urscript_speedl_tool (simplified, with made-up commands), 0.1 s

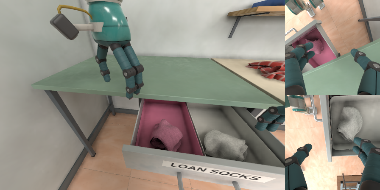R 296 196 86, 1 100 0, 15 0 99, 100, tips 0 -59 146, 12 58 146, -12 58 146. L -62 116 215, 1 100 0, -75 1 66, 89, tips 0 54 145, 12 -53 146, -12 -53 147. Base. Head 9 36. Camera 358, 0 58 81, 100 0 0

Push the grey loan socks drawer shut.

right: speedl(in_tool([0.000, 0.000, 0.000, 0.00, 0.00, 0.00]), a=5)
right: rq_move(52)
right: set_thumb([0.000, 0.000, 0.000])
right: set_index([0.000, 0.000, 0.000])
right: set_middle([0.000, 0.000, 0.000])
left: speedl(in_tool([0.003, 0.002, 0.002, 0.00, 0.00, 0.00]), a=5)
left: rq_move(74)
left: set_thumb([0.000, 0.000, 0.000])
left: set_index([0.000, 0.000, 0.000])
left: set_middle([0.000, 0.000, 0.000])
set_base([-0.257, 0.000, 0.00])
set_head([0.00, 0.00])
